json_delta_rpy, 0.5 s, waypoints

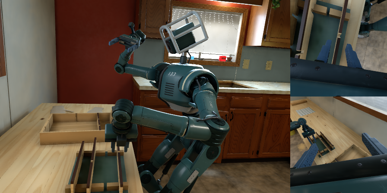R 365 -99 1260, 70 63 -33, 71 -66 24, 110. L 443 314 877, -8 -49 -87, -99 17 0, 36. Base. Camera 612 1033 1250, -33 -92 -22, -94 33 6

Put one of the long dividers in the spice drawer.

{"right": {"position": {"x": 0.3, "y": 0.4, "z": -0.2}}, "left": {"position": {"x": 0.3, "y": -0.8, "z": -47.1}, "rotation": {"roll": 0.0, "pitch": 0.1, "yaw": -0.2}}, "base": {"forward": -0.1, "left": 0.0, "turn_left": 0.0}}
